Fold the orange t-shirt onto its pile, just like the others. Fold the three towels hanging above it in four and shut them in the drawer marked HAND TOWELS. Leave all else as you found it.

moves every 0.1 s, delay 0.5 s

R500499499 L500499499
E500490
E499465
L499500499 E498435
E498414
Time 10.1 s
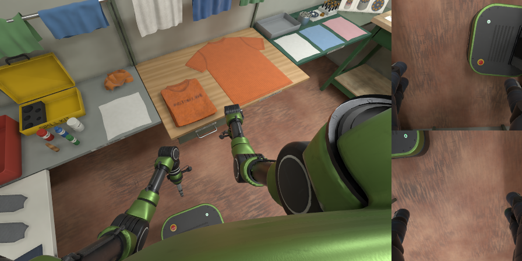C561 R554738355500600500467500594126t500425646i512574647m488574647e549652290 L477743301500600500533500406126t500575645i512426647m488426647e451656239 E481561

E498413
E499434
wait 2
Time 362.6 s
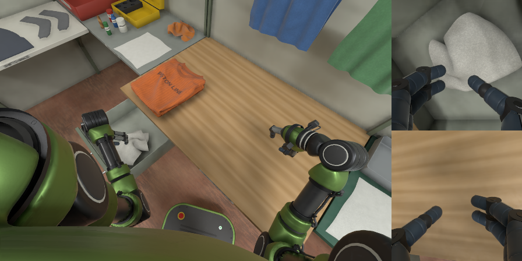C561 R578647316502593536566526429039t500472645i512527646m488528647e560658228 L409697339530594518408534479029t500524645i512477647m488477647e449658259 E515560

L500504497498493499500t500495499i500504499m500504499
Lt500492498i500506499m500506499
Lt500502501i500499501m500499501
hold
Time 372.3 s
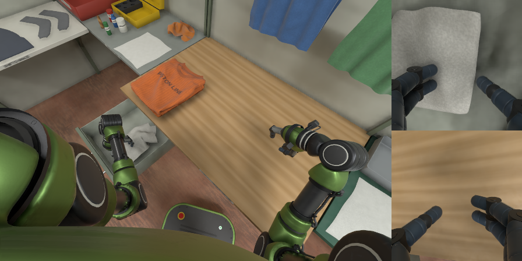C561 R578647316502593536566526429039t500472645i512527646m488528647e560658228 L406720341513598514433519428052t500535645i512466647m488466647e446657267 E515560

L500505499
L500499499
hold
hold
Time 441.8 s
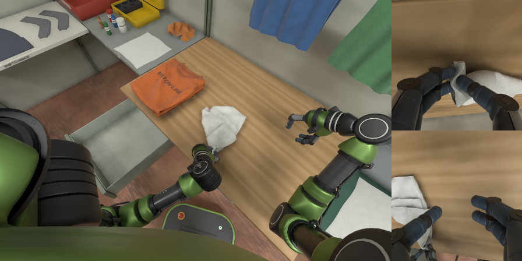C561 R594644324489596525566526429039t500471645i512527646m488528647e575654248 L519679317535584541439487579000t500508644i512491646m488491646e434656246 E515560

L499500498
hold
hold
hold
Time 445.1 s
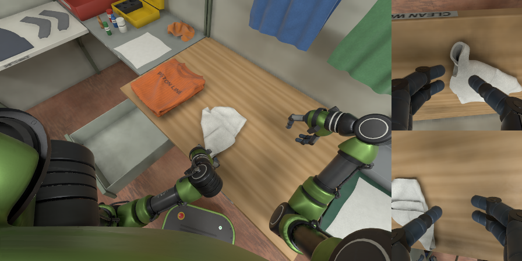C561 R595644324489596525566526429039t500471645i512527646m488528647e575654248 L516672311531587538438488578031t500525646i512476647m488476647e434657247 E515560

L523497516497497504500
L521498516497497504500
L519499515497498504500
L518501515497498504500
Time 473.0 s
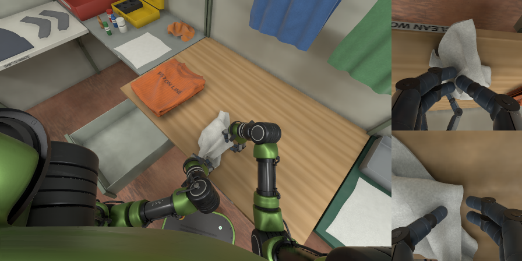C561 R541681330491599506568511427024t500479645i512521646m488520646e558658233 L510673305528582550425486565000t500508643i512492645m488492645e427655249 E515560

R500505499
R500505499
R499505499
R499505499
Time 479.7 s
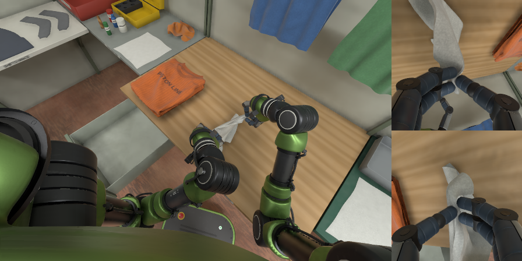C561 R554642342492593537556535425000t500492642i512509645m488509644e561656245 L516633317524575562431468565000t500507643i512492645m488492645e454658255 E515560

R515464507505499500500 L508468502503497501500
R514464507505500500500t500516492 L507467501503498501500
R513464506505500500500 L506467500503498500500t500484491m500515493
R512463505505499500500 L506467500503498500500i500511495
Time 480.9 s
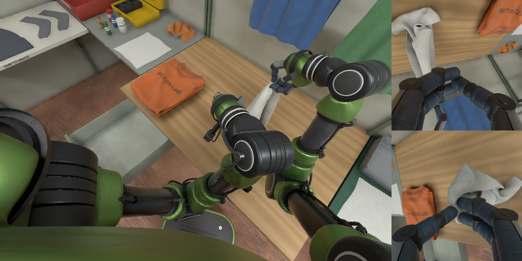C561 R566605349490586550557546432000t500492642i512509645m488509645e572643275 L525601322517569571427460556000t500502641i512496644m488496644e494648264 E515560

Lt500492496i500508497m500507497
Lt500498499i500502499m500502499
Lt500502500i500499500m500499500
Lt500501500
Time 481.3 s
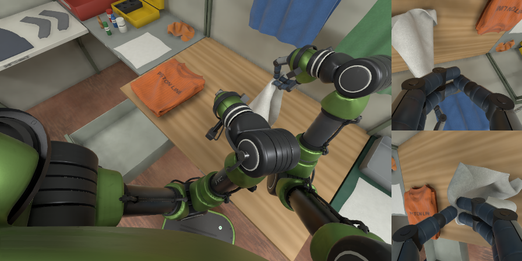C561 R567602350490585551557547433000t500492642i512508645m488509645e573641277 L526598322516567572427459555000t500503644i512497646m488497646e496646264 E515560

hold
Li500501500
Lm500501500
hold
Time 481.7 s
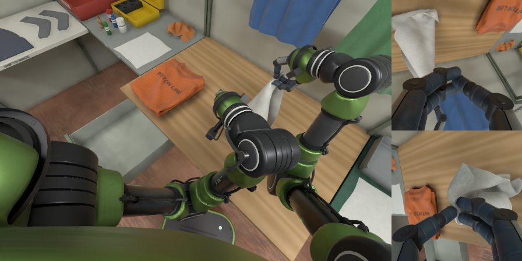C561 R567602350490585551557547433000t500492642i512508645m488509645e573641277 L526598322516567572427459555000t500503644i512497646m488497646e496646264 E515560

hold
hold
hold
Lt500499500i500502500m500502500
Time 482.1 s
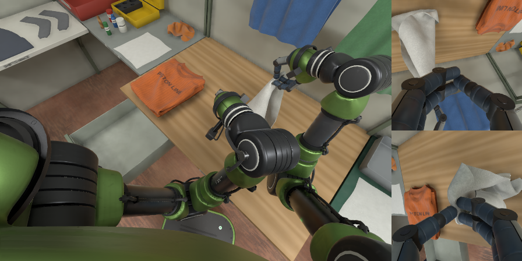C561 R567602350490585551557547433000t500492642i512508645m488509645e573641277 L526598322516567572427459555000t500504644i512496646m488496646e496646264 E515560

hold
hold
Lt500498500i500501499
hold
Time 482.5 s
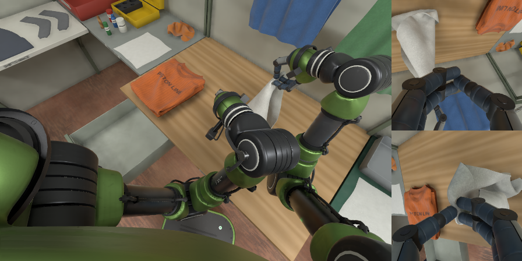C561 R567602350490585551557547433000t500492642i512508645m488509645e573641277 L526598322516567572427459555000t500505644i512496646m488496646e496646264 E515560

hold
Lt500499500
hold
hold
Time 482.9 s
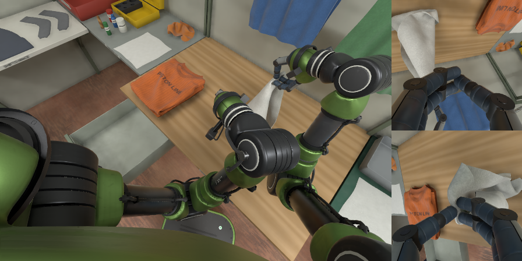C561 R567602350490585551557547433000t500492642i512508645m488509645e573641277 L526598322516567572427459555000t500505645i512497647m488497646e496646264 E515560

hold
Li500501500
hold
hold
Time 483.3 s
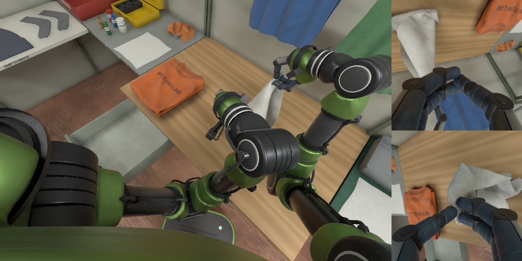C561 R567602350490585551557547433000t500492642i512508645m488509645e573641277 L526598322516567572427459555000t500504645i512496646m488496647e496646264 E515560

hold
Lm500501500
hold
hold
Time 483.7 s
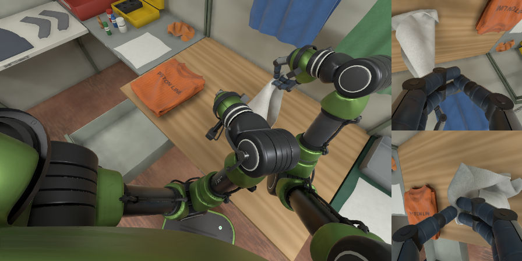C561 R567602350490585551557547433000t500492642i512508645m488509645e573641277 L526598322516567572427459555000t500505645i512496646m488496647e496646264 E515560

Lm500501499
hold
hold
hold
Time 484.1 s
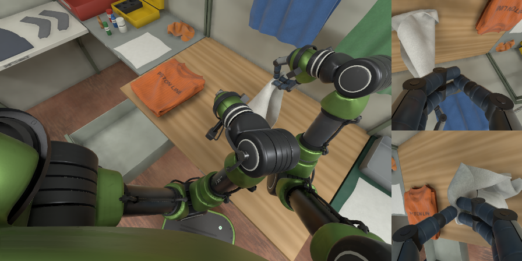C561 R567602350490585551557547433000t500492642i512508645m488509645e573641277 L526598322516567572427459555000t500505645i512496647m488496647e496646264 E515560

hold
hold
hold
hold
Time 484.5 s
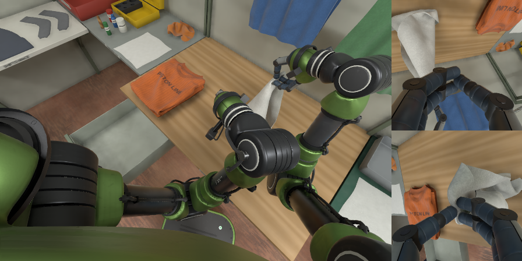C561 R567602350490585551557547433000t500492642i512508645m488509645e573641277 L526598322516567572427459555000t500504645i512496647m488496647e496646264 E515560

hold
hold
hold
hold
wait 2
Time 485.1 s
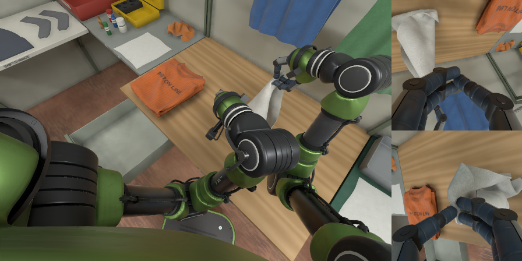C561 R567602350490585551557547433000t500492642i512508645m488509645e573641277 L526598322516567572427459555000t500504645i512496647m488496646e496646264 E515560

hold
hold
hold
hold
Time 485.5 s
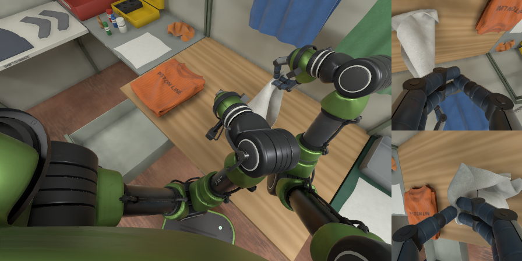C561 R567602350490585551557547433000t500492642i512508645m488509645e573641277 L526598322516567572427459555000t500504645i512496647m488496646e496646264 E515560

hold
hold
hold
hold
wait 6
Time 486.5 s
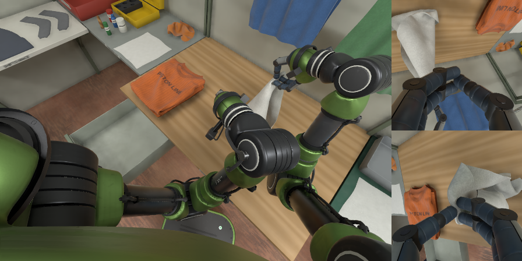C561 R567602350490585551557547433000t500492642i512508645m488509645e573641277 L526598322516567572427459555000t500504645i512496647m488496646e496646264 E515560

hold
hold
hold
hold
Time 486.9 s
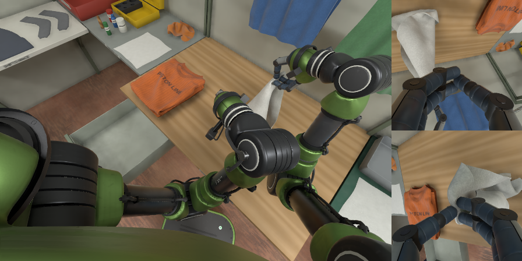C561 R567602350490585551557547433000t500492642i512508645m488509645e573641277 L526598322516567572427459555000t500504645i512496647m488496646e496646264 E515560

hold
hold
hold
hold
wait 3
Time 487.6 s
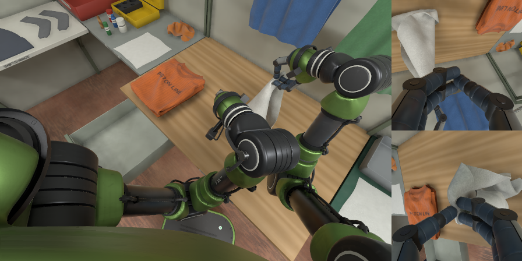C561 R567602350490585551557547433000t500492642i512508645m488509645e573641277 L526598322516567572427459555000t500504645i512496647m488496646e496646264 E515560

hold
hold
hold
hold
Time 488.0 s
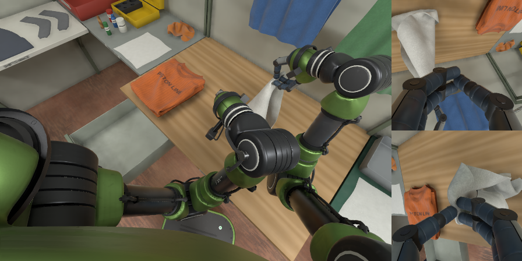C561 R567602350490585551557547433000t500492642i512508645m488509645e573641277 L526598322516567572427459555000t500504645i512496647m488496646e496646264 E515560

hold
hold
hold
hold
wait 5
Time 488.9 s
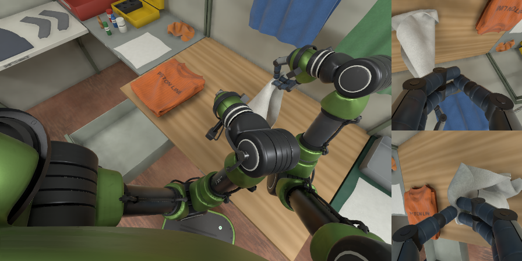C561 R567602350490585551557547433000t500492642i512508645m488509645e573641277 L526598322516567572427459555000t500504645i512496647m488496646e496646264 E515560

hold
hold
hold
hold
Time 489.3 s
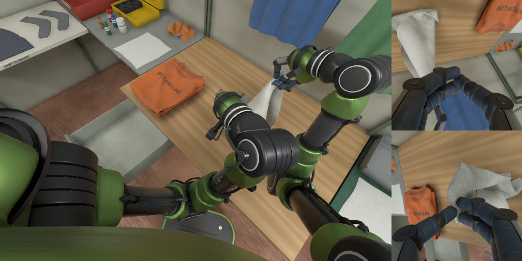C561 R567602350490585551557547433000t500492642i512508645m488509645e573641277 L526598322516567572427459555000t500504645i512496647m488496646e496646264 E515560

hold
hold
hold
hold
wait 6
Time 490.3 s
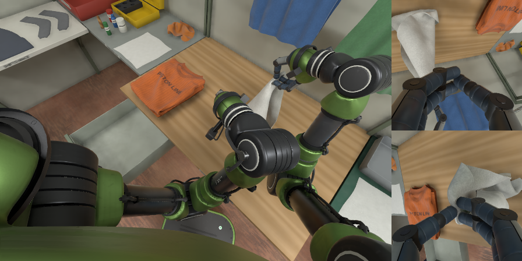C561 R567602350490585551557547433000t500492642i512508645m488509645e573641277 L526598322516567572427459555000t500504645i512496647m488496646e496646264 E515560

L498501500499501500500
L496504502t500501500i500499500m500499500
L493510504498503501500t500507500i500494500m500494500
L491515507497504501500t500505500i500496500m500496500
L488521510495506501500t500510500i500490500m500490500
L486526513493507501500t500504500i500496500m500496500
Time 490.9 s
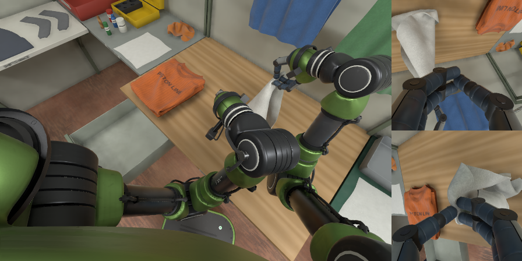C561 R567602350490585551557547433000t500492642i512508645m488509645e573641277 L526598322516567572427459555000t500504645i512496647m488496646e496646264 E515560

L484530514492508501500t500508500i500492500m500492500
L484532514492509501500t500504500i500496500m500496500
L484533514492509502500t500506500i500493500m500493500
L485533514492509502500i500496500m500496500
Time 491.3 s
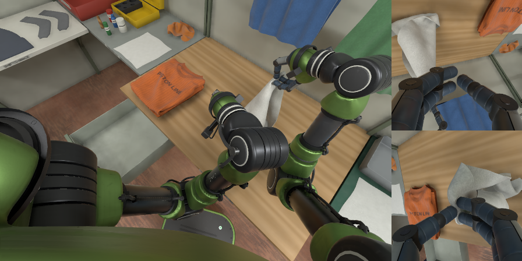C561 R567602350490585551557547433000t500492642i512508645m488509645e573641277 L524602324518570569429460559000t500509645i512492647m488492646e493648265 E515560

L485533513491509502500t500505500i500495500m500495500
L485533512491510501500t500504500i500496500m500496500
L484533511491510501500t500504500i500495500m500495500
L484533510491509501500t500504500i500496500m500496500
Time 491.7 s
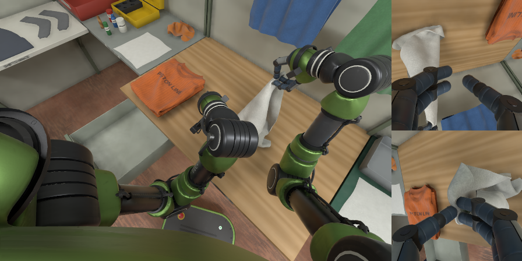C561 R567602350490585551557547433000t500492642i512508645m488509645e573641277 L520612329523576561435465568014t500516645i512485647m488485646e482652267 E515560

L483532509491509501500t500504500i500496500m500496500
L483532508490509501500t500504500i500496500m500496500
L483531506490509501500t500504500i500496500m500496500
L484530505491509502500t500504500i500496500m500496500
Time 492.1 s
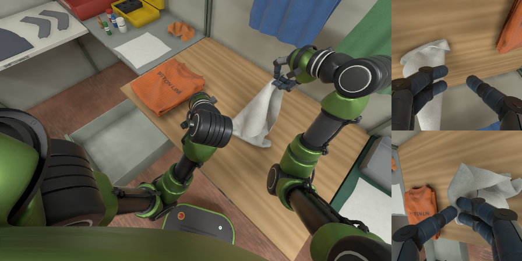C561 R567602350490585551557547433000t500492642i512508645m488509645e573641277 L515624334528582550445472578024t500521645i512480647m488480646e470656266 E515560

L487526504492507502500t500504500i500496500m500496500
L489521503494506501500t500504500i500496500m500496500
L492514502496504500500t500503500i500496500m500496500
L494509500497503500500
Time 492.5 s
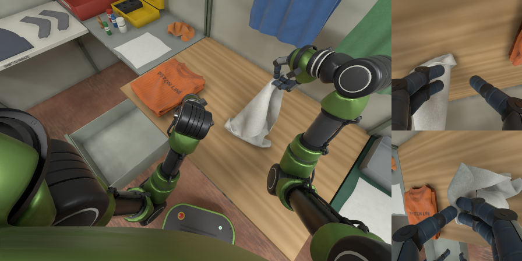C561 R567602350490585551557547433000t500492642i512508645m488509645e573641277 L510636337532588536455481587033t500526645i512475647m488475646e461657263 E515560

hold
hold
hold
hold
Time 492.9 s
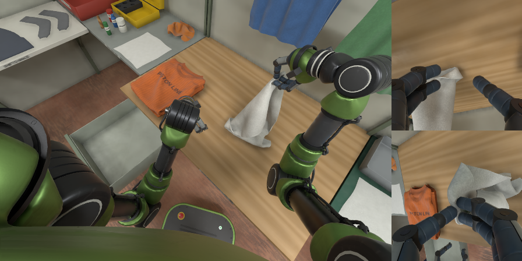C561 R567602350490585551557547433000t500492642i512508645m488509645e574641277 L505647339533592522464490593044t500531645i512470647m488470647e457658260 E515560

L501499499t500503500i500497500m500497500
L502500499t500505500i500496500m500496500
L504500499501499499500t500505500i500495500m500495500
L507500498501499497500t500504500
L510499498501498496500t500505500i500495500m500495500
L512500497502498495500
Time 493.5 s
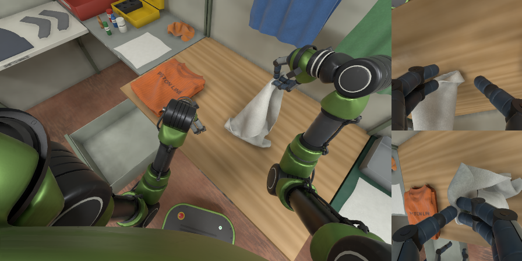C561 R567602350490585551557547433000t500492642i512508645m488509645e573641277 L503649339533592520466492594047t500532645i512468647m488468647e456658259 E515560

L515500497502498495500t500505500i500495500m500495500
L518500496502498494500
L520500496502497493500t500505500i500495500m500495500
L522500495503497492500
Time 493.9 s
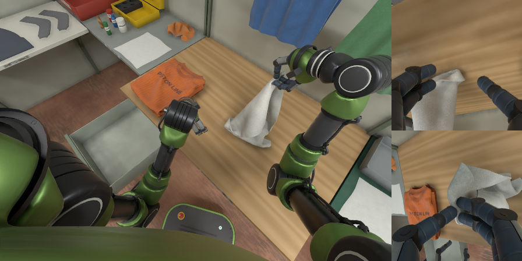C561 R567602350490585551557547433000t500492642i512508645m488509645e573641277 L505649339534592521465492593056t500537645i512464647m488464647e456658259 E515560

L523500495503497492500t500505500i500494500m500494500
L523500495503497491500i500496500m500496500
L523501496503497491500t500505500i500494500m500494500
L524501496503497491500i500496500m500496500
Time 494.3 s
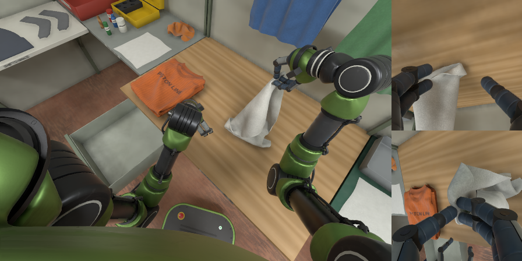C561 R567602350490585551557547433000t500492642i512508645m488509645e573641277 L509649338538589523463492593065t500542645i512460647m488460647e455658258 E515560

L524501496503496492500t500506500i500494500m500494500
L524501495502496492500t500504500i500497500m500497500
L523500495502497492500t500506500i500495500m500495500
L523500495503497491500t500504500
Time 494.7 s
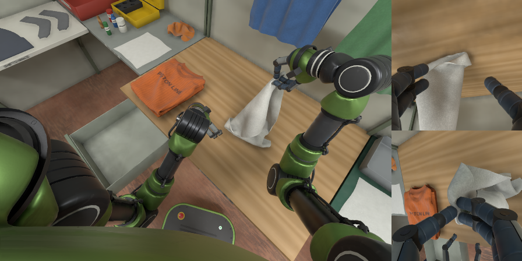C561 R567602350490585551557547433000t500492642i512508645m488509645e573641277 L519649337546584528458493591076t500547645i512454647m488454647e454658257 E515560

L523501495503497491500t500505500i500494500m500494500
L523501495503497491500
L522500496503497492500t500505500i500494500m500494500
L520500496502497493500t500504500
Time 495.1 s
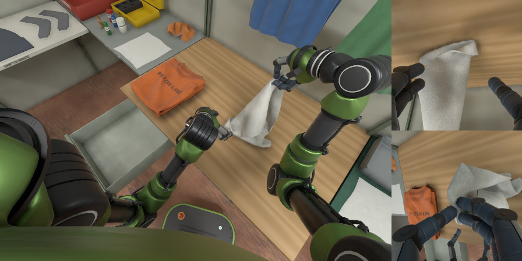C561 R567602350490585551557547433000t500492642i512508645m488509645e573641277 L528650336553578533453495588087t500553645i512448647m488448647e454658256 E515560

L518500497502498494500t500506500i500495500m500495500
L516500497502498494500i500496500m500496500
L512500497502498495500t500505500i500495500m500495500
L509500497t500504500i500496500m500496500
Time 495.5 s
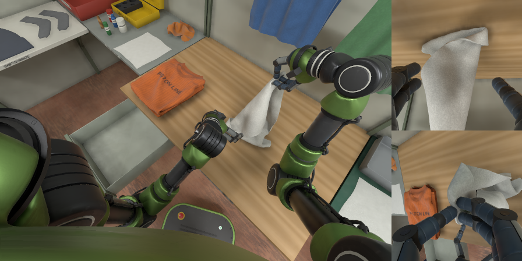C561 R567602350490585551557547433000t500492642i512508645m488509645e573641277 L536650334560571538450497586098t500558645i512443647m488443647e454658255 E515560

L506500498501499498500t500505500i500495500m500495500
L504499499t500503500
L502500499500500499500
hold
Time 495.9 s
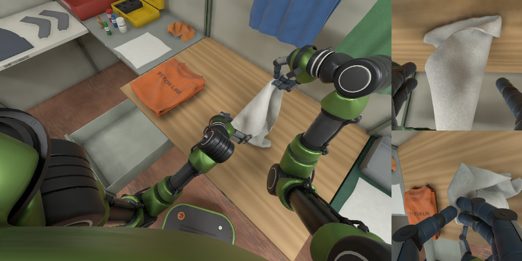C561 R567602350490585551557547433000t500492642i512508645m488509645e573641277 L543650334564565541447498585108t500563645i512438647m488438647e455658256 E515560

hold
hold
L501500500
L503501501
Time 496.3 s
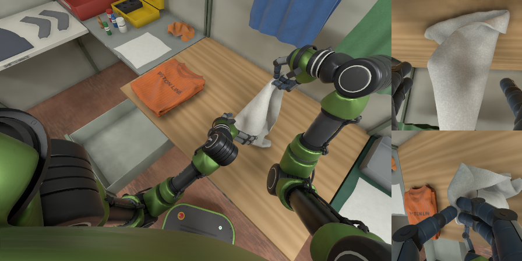C561 R567602350490585551557547433000t500492642i512508645m488509645e573641277 L546650333565562543445499584121t500570645i512432647m488432647e455658256 E515560

L506502503
L510503506
L513505508
L516506510500500499500
L517507510
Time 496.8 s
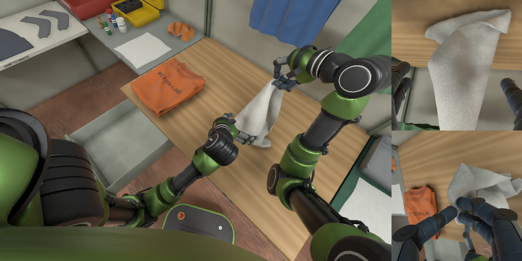C561 R567602350490585551557547433000t500492642i512508645m488509645e573641277 L547650333566562543445500584122t500570645i512431647m488431647e455658256 E515560

L517507511
L517507511
L517507511
L515506509
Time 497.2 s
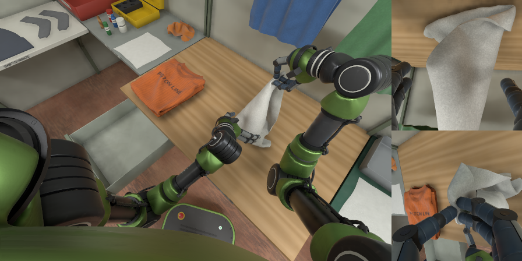C561 R567602350490585551557547433000t500492642i512508645m488509645e573641277 L550651336566562543445500584122t500570645i512431647m488431647e458658258 E515560

L513505508
L509504506
L506502504
hold
